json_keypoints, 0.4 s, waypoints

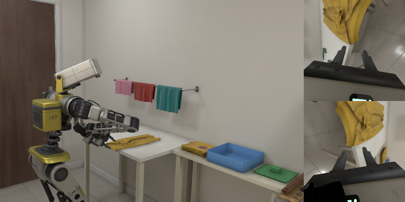R 344 -68 55, 77 0 -64, 64 0 77, 49. L 337 71 37, 78 1 -63, -63 -3 -78, 50. Base. Camera -701 -1532 649, 69 71 -16, 72 -69 4
{"right": {"points": [251.8, -67.5, 131.8, 322.3, -67.7, 28.8, 366.2, -68.0, 81.7]}, "left": {"points": [243.3, 69.5, 112.7, 314.8, 70.2, 10.2, 358.6, 72.3, 64.4]}, "base": [0.0, 0.0, 0.000]}

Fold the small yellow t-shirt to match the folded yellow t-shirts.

{"right": {"points": [239.3, -66.5, 89.0, 325.6, -66.8, -1.2, 360.2, -66.9, 58.2]}, "left": {"points": [239.3, 62.9, 88.8, 325.5, 62.8, -1.7, 360.5, 63.2, 58.5]}, "base": [0.1, 0.0, 0.000]}
